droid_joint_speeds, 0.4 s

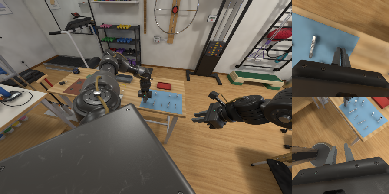R joints 99 0 -98 92 -47 15 -103, 444 160 260, -17 54 -82, 93 37 5, 24. L joints 77 73 -111 91 -57 -4 159, 396 567 16, 0 0 -100, -78 63 0, 5. Torso joints 785. Camera 93 69 682, 37 59 -72, 85 -53 0

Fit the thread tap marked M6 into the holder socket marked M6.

[0.00, -0.01, 0.00, -0.01, 0.00, 0.01, 0.00, 0.78, 0.26, 0.21, 0.16, 0.27, -0.31, 0.20, -0.60, 1.00, -0.001]
